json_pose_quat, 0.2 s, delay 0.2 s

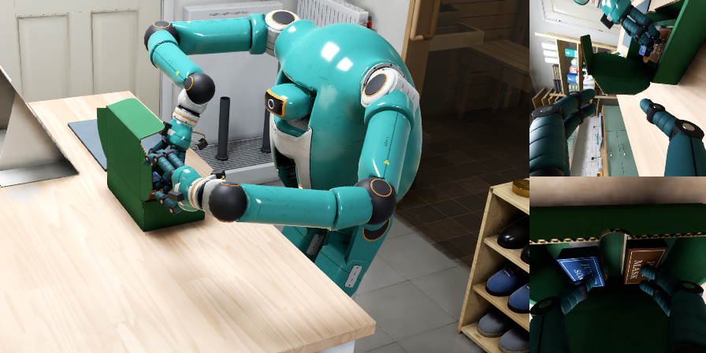R 487 2 65, 48 8 -88, -6 100 6, 63, tips 0 -41 145, 12 39 147, -12 39 147. L 566 196 172, 19 -96 -22, -15 19 -97, 62, tips 0 40 146, 12 -39 147, -12 -39 147. Base. Camera 1115 1518 900, -47 -77 -44, -87 49 7
{"right": {"position": [0.487, 0.002, 0.065], "rotation": [0.246, -0.020, 0.968, 0.037], "gripper": 0.063, "thumb": [0.000, -0.041, 0.145], "index": [0.012, 0.039, 0.147], "middle": [-0.012, 0.039, 0.147]}, "left": {"position": [0.566, 0.196, 0.172], "rotation": [0.028, -0.120, 0.770, -0.626], "gripper": 0.062, "thumb": [0.000, 0.040, 0.146], "index": [0.012, -0.039, 0.147], "middle": [-0.012, -0.039, 0.147]}, "base": [0.000, 0.000, 0.000]}

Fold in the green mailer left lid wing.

{"right": {"position": [0.487, 0.000, 0.054], "rotation": [0.239, -0.018, 0.970, 0.039], "gripper": 0.064, "thumb": [0.000, -0.042, 0.146], "index": [0.012, 0.038, 0.147]}, "left": {"position": [0.593, 0.198, 0.171], "rotation": [-0.064, -0.235, 0.766, -0.596], "thumb": [0.000, 0.040, 0.145], "index": [0.012, -0.039, 0.146], "middle": [-0.012, -0.039, 0.146]}}
